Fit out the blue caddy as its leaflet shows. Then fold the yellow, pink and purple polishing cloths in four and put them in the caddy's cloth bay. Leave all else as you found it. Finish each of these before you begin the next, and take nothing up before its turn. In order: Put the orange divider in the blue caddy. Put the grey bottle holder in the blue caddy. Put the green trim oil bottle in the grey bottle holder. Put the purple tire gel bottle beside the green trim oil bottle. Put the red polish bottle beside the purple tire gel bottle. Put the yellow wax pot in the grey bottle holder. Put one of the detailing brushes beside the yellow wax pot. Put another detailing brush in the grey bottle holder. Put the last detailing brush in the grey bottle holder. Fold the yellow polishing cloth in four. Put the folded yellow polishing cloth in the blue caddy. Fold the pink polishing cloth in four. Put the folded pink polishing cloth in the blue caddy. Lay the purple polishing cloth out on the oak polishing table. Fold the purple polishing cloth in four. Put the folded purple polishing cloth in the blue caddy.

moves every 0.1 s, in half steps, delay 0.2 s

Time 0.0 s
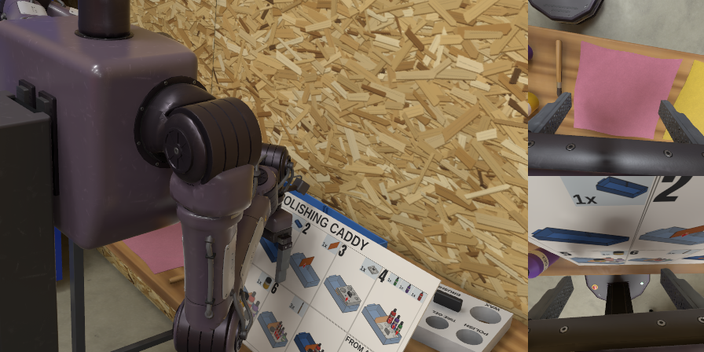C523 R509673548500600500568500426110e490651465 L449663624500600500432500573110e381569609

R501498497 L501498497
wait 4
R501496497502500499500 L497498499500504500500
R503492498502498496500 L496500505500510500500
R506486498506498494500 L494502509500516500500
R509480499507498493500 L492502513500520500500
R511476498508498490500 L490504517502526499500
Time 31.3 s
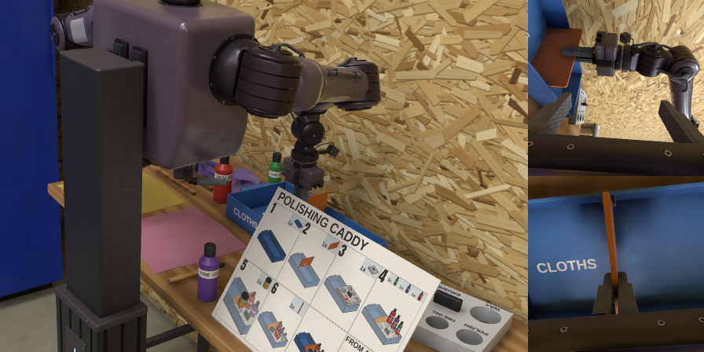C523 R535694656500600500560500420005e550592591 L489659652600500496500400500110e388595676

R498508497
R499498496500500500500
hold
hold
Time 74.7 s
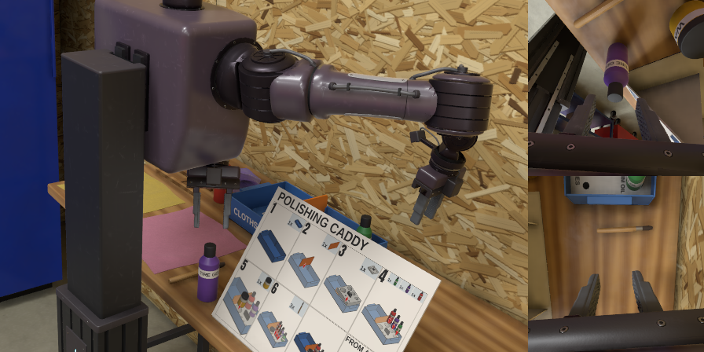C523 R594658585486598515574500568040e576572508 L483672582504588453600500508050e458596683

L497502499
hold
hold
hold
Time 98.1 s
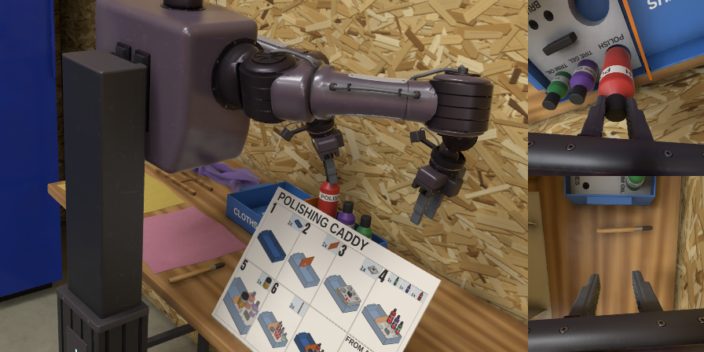C523 R594658585486598515574500568040e576572508 L554669655531595505486500599024e466585681

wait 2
L497498499
L498500501
L498504501
L497506499
L496506501
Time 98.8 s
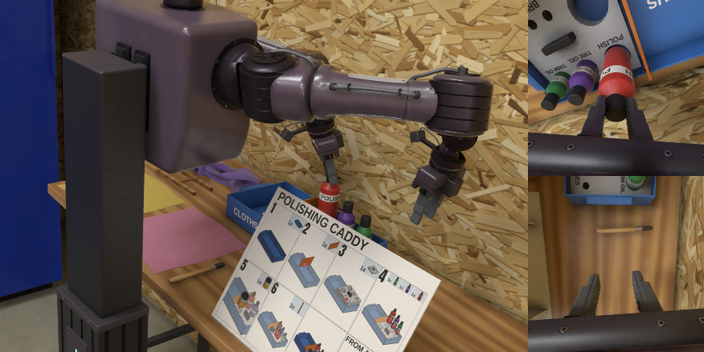C523 R594658585486598515573500568040e576572508 L554670656531595505486500599024e466586681

L496506501
L497508499
L497508499
L496506501
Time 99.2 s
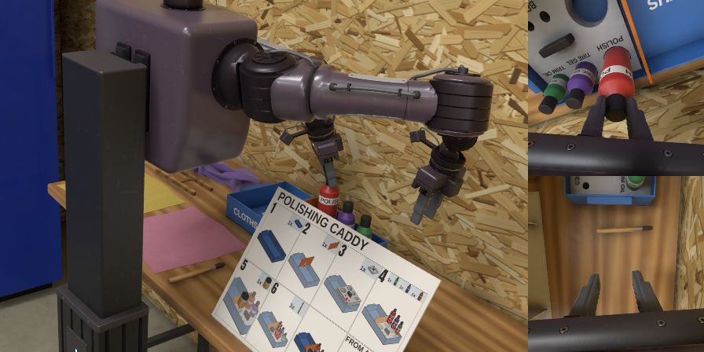C523 R594658585486598515574500568040e576572508 L554673656531595505486500599024e466587681

L496506501
L496508501
L497508499
L497506499
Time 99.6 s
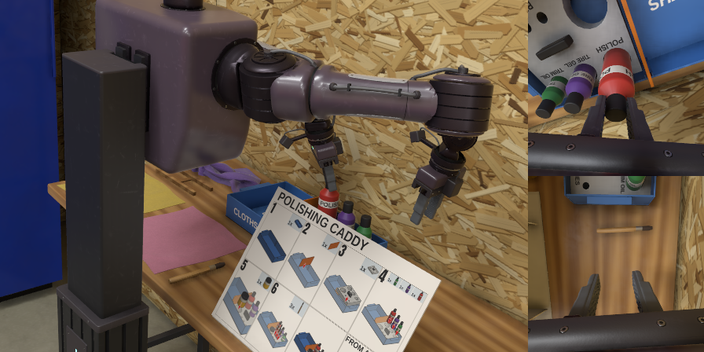C523 R594658585486598515574500568040e576572508 L554675656531595505486500599024e466588681

L497506499
L497506499
L497506499
L496508501
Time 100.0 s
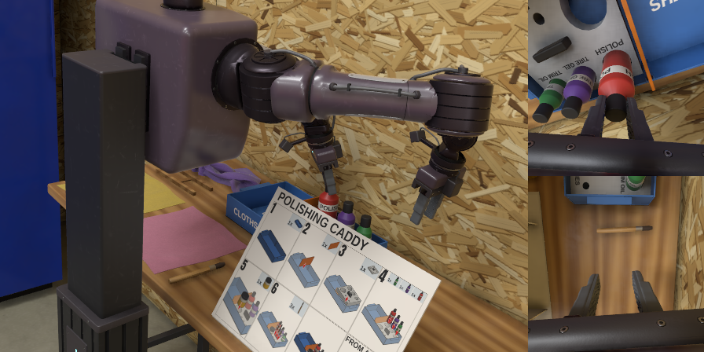C523 R594658585486598515574500568040e576572508 L554677656531595505486500599024e467589680

L494508499
L496508501
L497506499
L497506499e505500497
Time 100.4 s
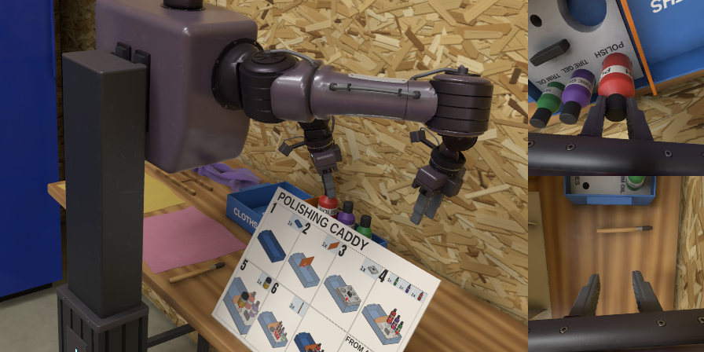C523 R594658585486598515574500568040e576572508 L554680656531595505486500599024e467591680

L497504499e505500497
L496506501e505504497
L498498501
L496498501
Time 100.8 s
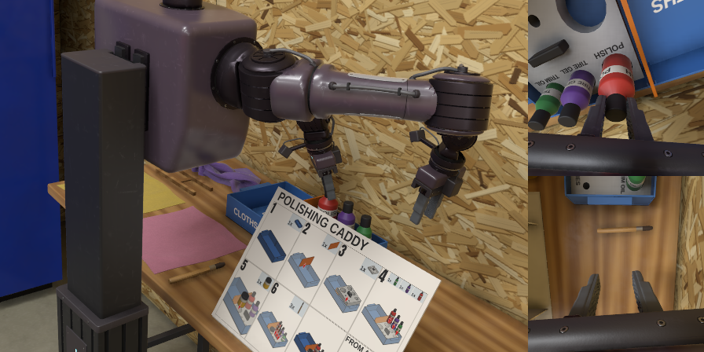C523 R594658585486598515574500568040e576572508 L554680656531595505486499599024e467591680

hold
hold
hold
L497498499
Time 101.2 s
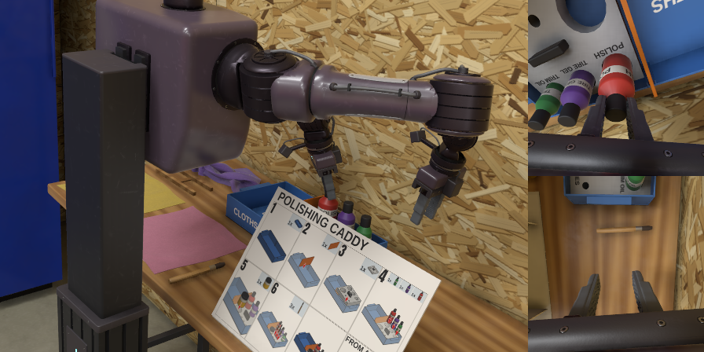C523 R594658585486598515573500568040e576572508 L554680656531595505486500599024e467591680

L497500499500500500526
hold
hold
hold
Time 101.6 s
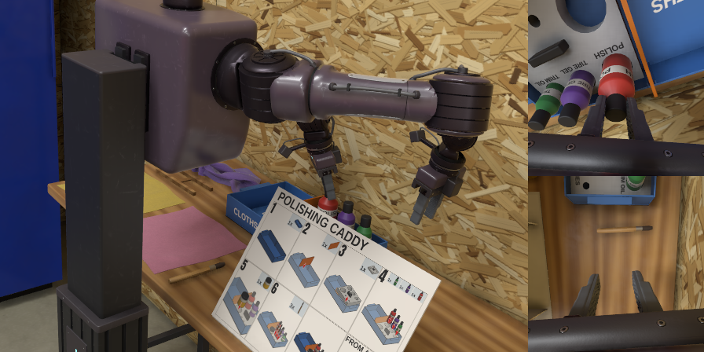C523 R594658585486598515574500568040e576572508 L554680656531595505486499599024e467591680

hold
hold
hold
hold
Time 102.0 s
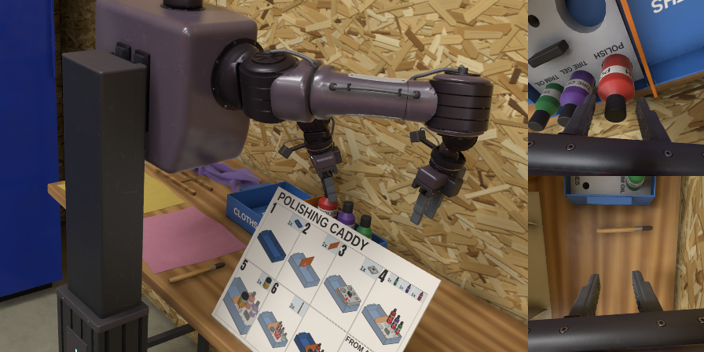C523 R594658585486598515574500568040e576572508 L554680656531595505486499599050e467591680

L493490500
L490482500
L490472500
L486466497498502501503
L479464490498506501500
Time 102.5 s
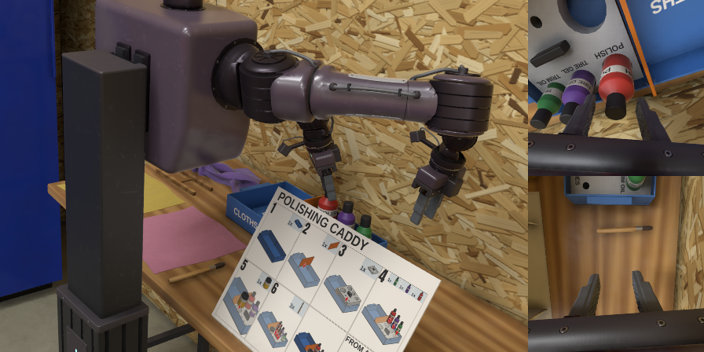C523 R594658585486598515573500568040e576572508 L553678656531595505486499599050e466589681

L473466485500508500507
L465472478500514500500
L461480468500520500507
L456490460501526502500e484490508
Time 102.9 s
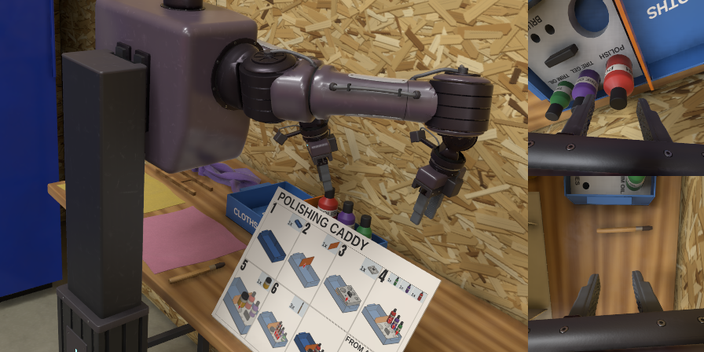C523 R594658585486598515573500568040e576572508 L550671654531595503490500599057e463587683

L452498455499530503507e484492508
L451502453498532501500e483498507
L449504453498534501507
L449502450500534500500
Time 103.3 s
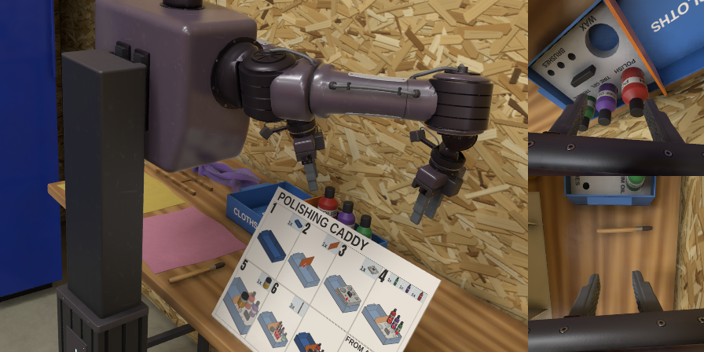C523 R594658585486598515574500568040e576572508 L539669644530595496512500599071e457585685

L449504450501532502505
L451506449499532503500
L453508445499532503500
L453510442500532500500e507504496
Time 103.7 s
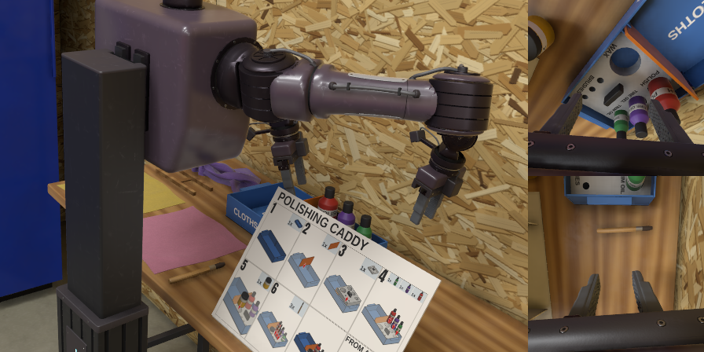C523 R594658585486598515574500568040e576572508 L529670633527596489537500593083e454586686

L456512438500534500500e514500495
L456514435501534502500
L458516434501532502500
L462518437500530500500
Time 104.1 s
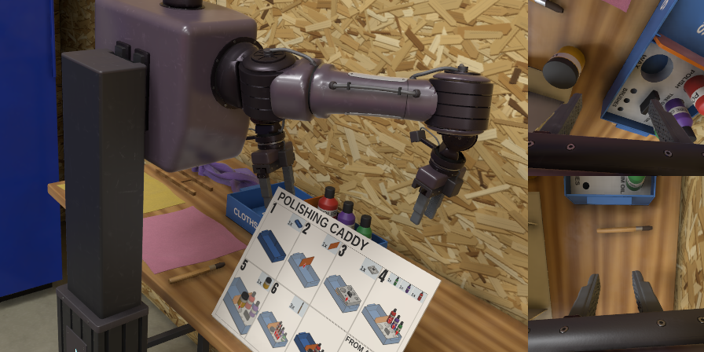C523 R594658585486598515574500568040e576572508 L520672621524596484557500582083e456586686

L466520443498526501500
L472524451498522501500
L479528461500518500500
L486526473502512499500
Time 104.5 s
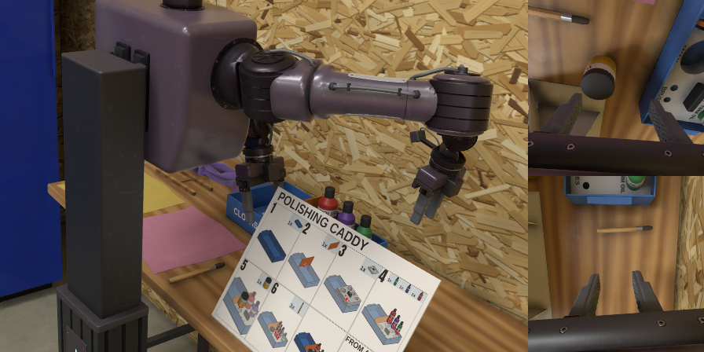C523 R594658585486598515574500568040e576572508 L512677606518596479575501566083e463591682

L492524481500506500500
L498520489
L499514496
L499506498500500500500
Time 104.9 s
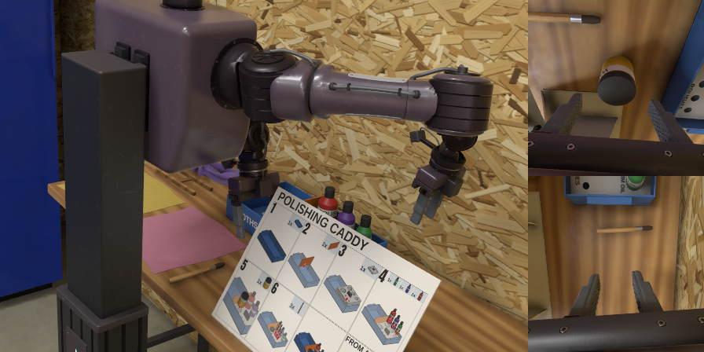C523 R594658585486598515574500568040e576572508 L509683601516596478580500560083e466595679

hold
hold
L497504499
L499510498
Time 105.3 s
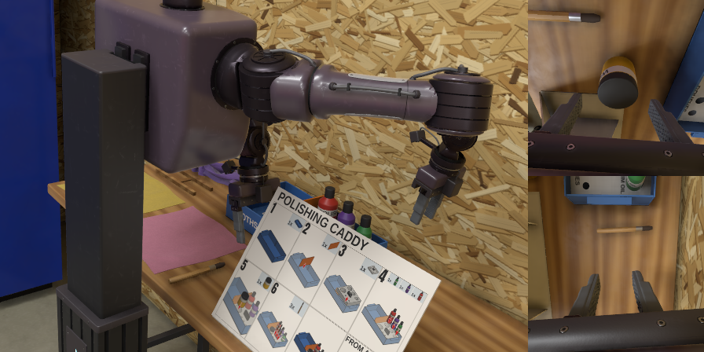C523 R594658585486598515573500568040e576572508 L510685600516596478580501559083e466596679

L501516497e507504493
L502522496
L504528495
L504532492502500499497
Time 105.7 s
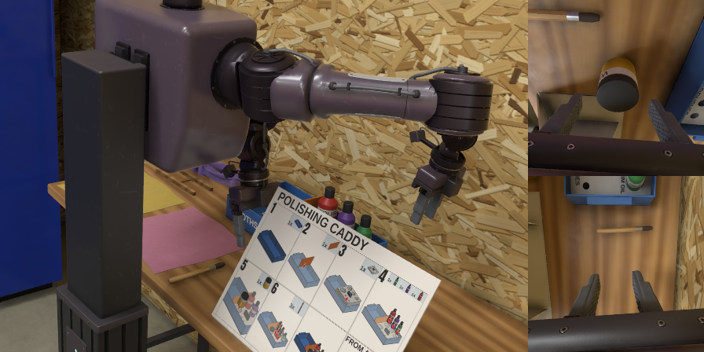C523 R594658585486598515574500568040e576572508 L511688600516596478580501559083e467597678

L504530495
L502524496499500498500
L501516497
L499512498
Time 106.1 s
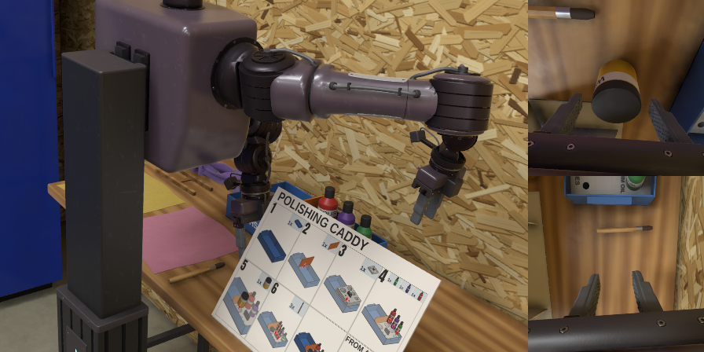C523 R594658585486598515574500568040e576572508 L512695598516596478581500559080e468601676

L499506498
hold
hold
L497498499500500500460
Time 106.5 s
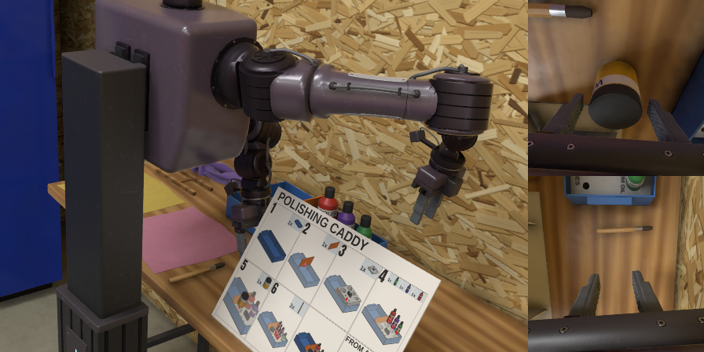C523 R594658585486598515573500568040e576572508 L512697598516596478580500559080e468603675

L497498499500500500460
L497500499500500500460
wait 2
L497498499500500500460
L498498501500500500490
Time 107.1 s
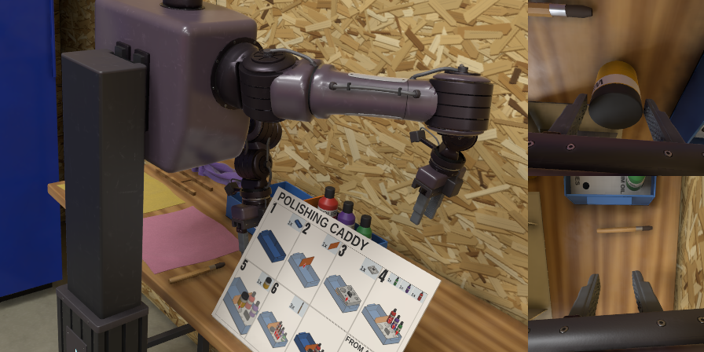C523 R594658585486598515574500568040e576572508 L512697598516596478580500559061e469603675

L498498501500500500490
L497498499502500499490
hold
hold
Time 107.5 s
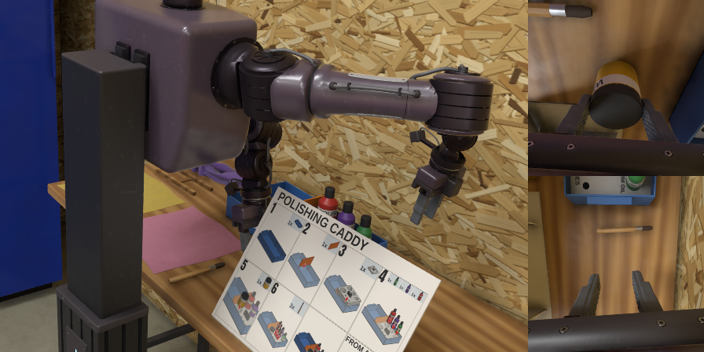C523 R594658585486598515574500568040e576572508 L512697598516596478580500559061e469603675

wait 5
L498494501
L498488501
L497480502
L497472502
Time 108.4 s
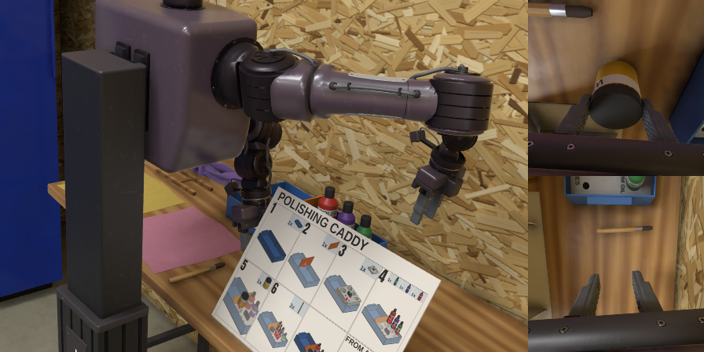C523 R594658585486598515574500568040e576572508 L512696598516596479580500559061e469602675

L497460507e500474510
L500448510e499466513
L502444518e494464516
L508444526e488464518
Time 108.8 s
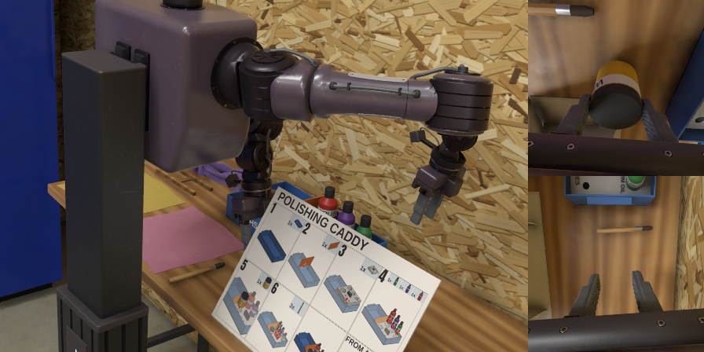C523 R594658585486598515574500568040e576572508 L512689599517596478580500559061e469597677

L513450537e482464520
L520458547e479466519
L527470557e476470518
L532482565e477476516
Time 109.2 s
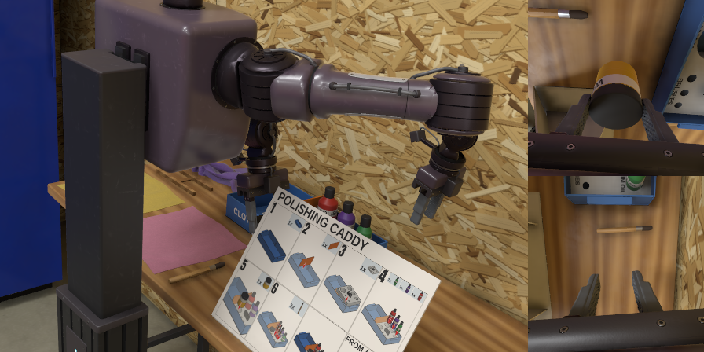C523 R594658585486598515574500568040e576572508 L515678606516596478580500559061e465589681

L537490569e479486512
L539496572e484488508
L540498570e493486504
L534500564
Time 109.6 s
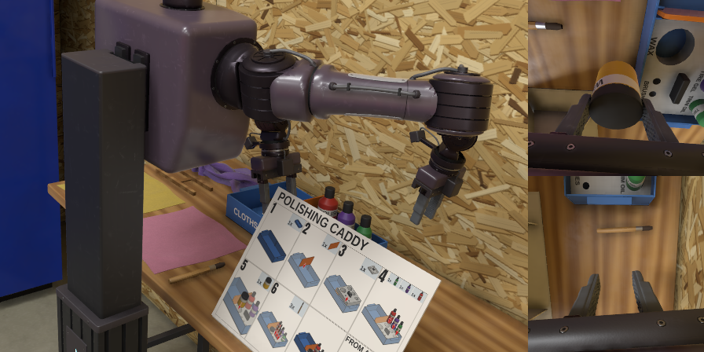C523 R594658585486598515574500568040e576572508 L523674620516596478581500559061e460585684

L530504555
L524506546
L515512533
L510516522
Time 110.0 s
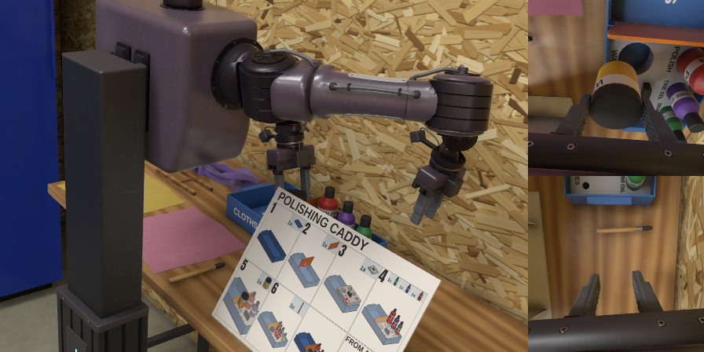C523 R594658585486598515573500568040e576572508 L531676634516596478581500559061e460584684

L505520511
L501524504
L497524502
L496520501
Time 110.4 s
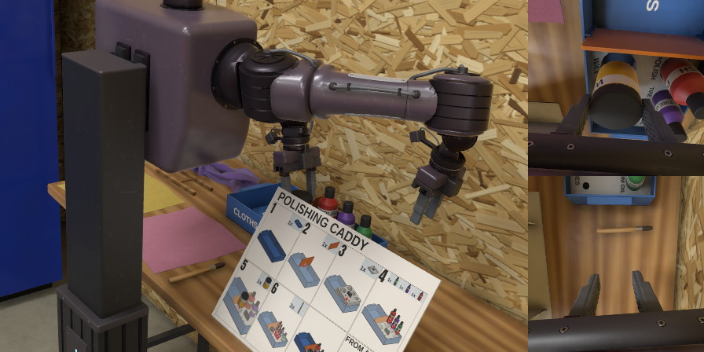C523 R594658585486598515573500568040e576572508 L534680638516596478580500559061e461587684

L496514501
L497508499
L497502499
hold
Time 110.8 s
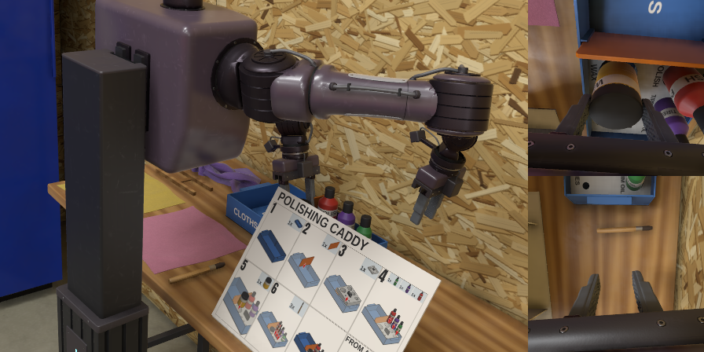C523 R594658585486598515574500568040e576572508 L534685639516596479580500559061e461589683

hold
hold
L498498501
L498500501
L498502501
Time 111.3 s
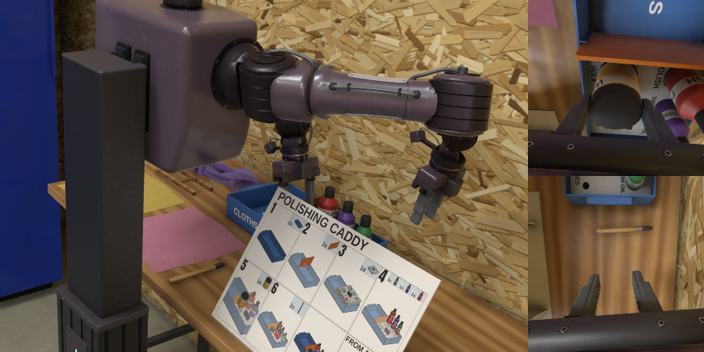C523 R594658585486598515574500568040e576572508 L534685639516596479580500559061e461589683

L498504501
L497506499
L497508499
L497508499
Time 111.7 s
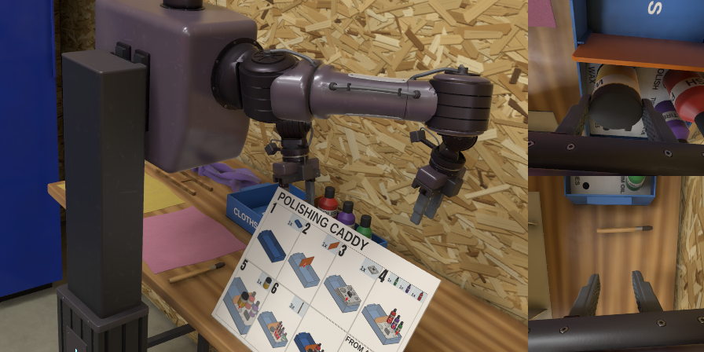C523 R594658585486598515574500568040e576572508 L534686639516596478580500559061e461590683

L497508499
L497508499
L496508501
L496506501
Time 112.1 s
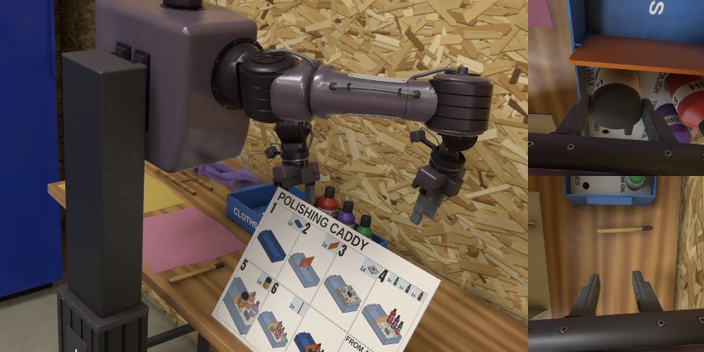C523 R594658585486598515573500568040e576572508 L535689639516596478580500559061e462591683

L497506499e505500497
L497508499e505502497
L497508499e505504497
L496508501e505504497
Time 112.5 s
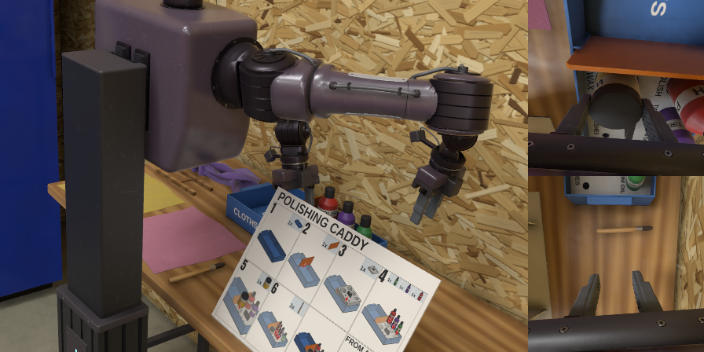C523 R594658585486598515574500568040e576572508 L534691639516596478580500559061e462592682

L496508501e505504497
L497508499
L497508499
L498506501
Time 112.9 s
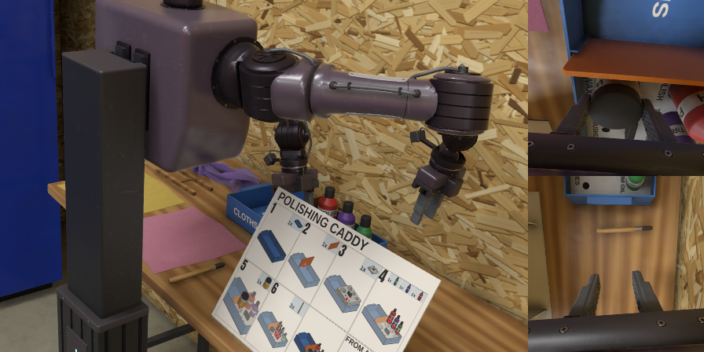C523 R594658585486598515574500568040e576572508 L534693639516596478580500559061e462592682

L498506501
L497508499
L496508498
L496506501
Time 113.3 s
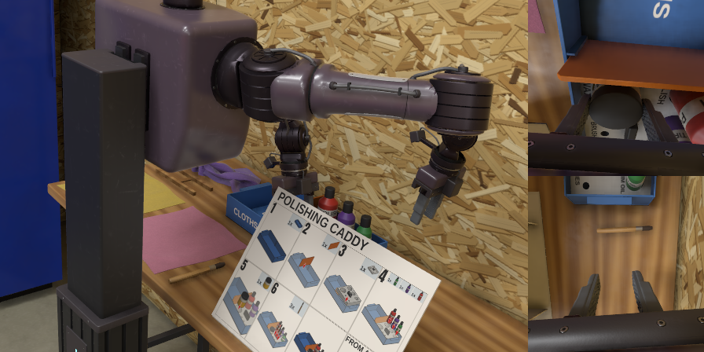C523 R594658585486598515573500568040e576572508 L535695639516596478580500559061e463593681

L497498499
hold
hold
hold
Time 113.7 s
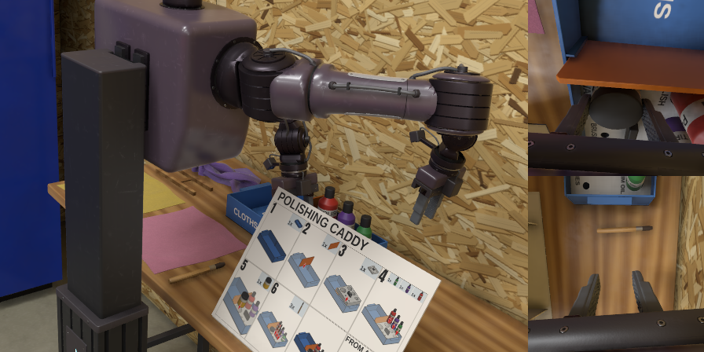C523 R594658585486598515574500568040e576572508 L534696639516596478580500559061e463594681

hold
hold
L497498499499500498510
L497498499499500498509
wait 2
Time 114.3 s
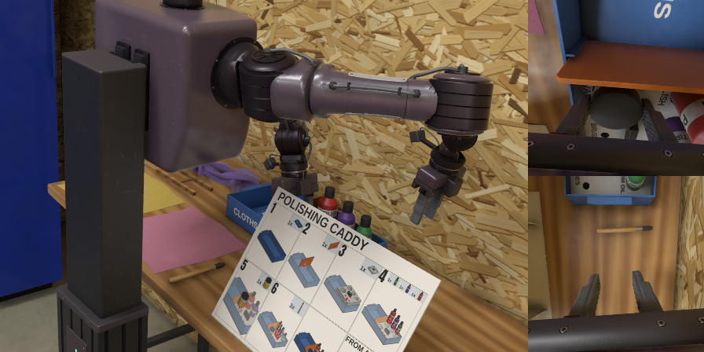C523 R594658585486598515573500568040e576572508 L534696639517596478580500559061e463594681

hold
hold
hold
L496500501
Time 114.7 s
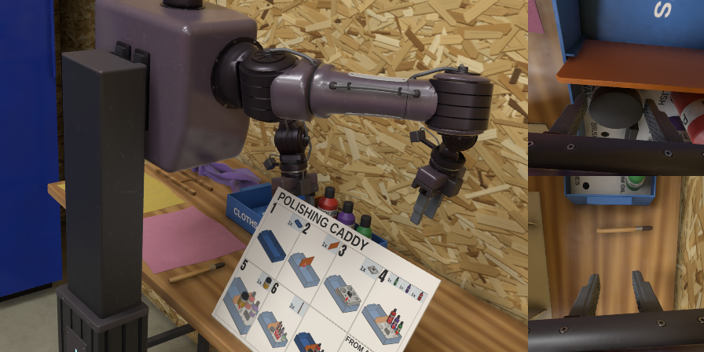C523 R594658585486598515574500568040e576572508 L535696639517596478580499559070e463594681

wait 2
L496492501
L495486503
L495478506
L492472506
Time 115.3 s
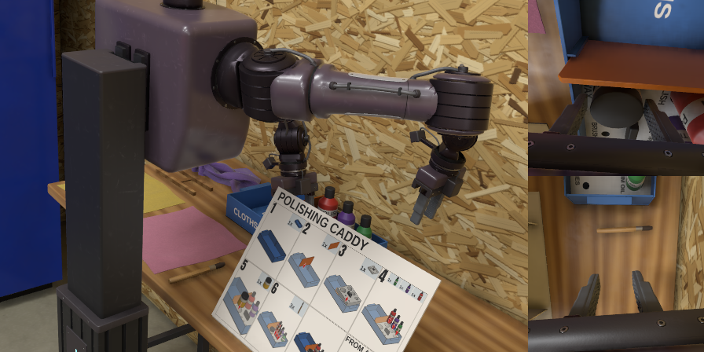C523 R594658585486598515574500568040e576572508 L534694639517596478581499559070e462593682

L490468507
L488466503498504501497
L484468501498508501500
L481474496498512501500
